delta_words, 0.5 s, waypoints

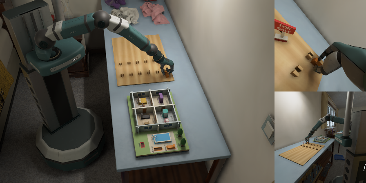R 203 1181 1303, 2 100 -9, 98 0 20, 12, tips 15 28 124, 16 66 126, 6 43 74. Base. Camera 1214, 0 72 69, 100 0 0

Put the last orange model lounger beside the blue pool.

R right 1 tipaway 0 close 9t500505499i500493499m500500500 B500500500
